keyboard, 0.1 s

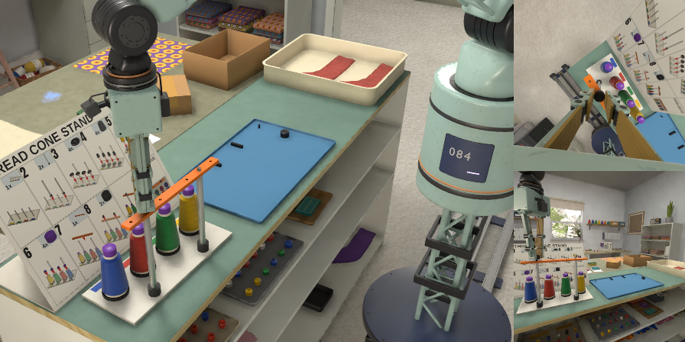R -211 668 948, 0 100 0, -29 0 96, 27. Base. Camera 931, 0 54 84, 100 -1 0

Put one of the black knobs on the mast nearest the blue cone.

> x9
